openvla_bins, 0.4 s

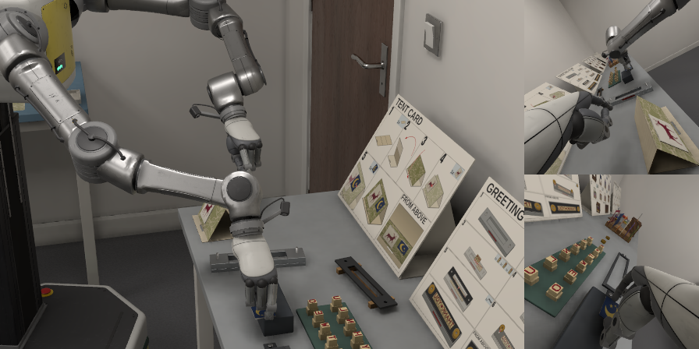R 4 262 1651, 2 91 42, 22 40 -89, 18, tips 16 28 122, 17 76 123, 7 47 71, -11 44 63. L -46 11 2067, 5 97 22, -48 -17 86, 0, tips 27 -85 102, 31 -118 131, 5 -44 71, -11 -41 63. Base. Camera 969, -1 -91 -42

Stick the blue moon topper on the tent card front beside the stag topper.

128 125 126 128 128 128 7 129 132 126 129 124 126 128 129 126 128 129 127 128 128 128 128 128 128 0 128 128 128 128 128 128 128 128 128 128 128 128 128 128 128
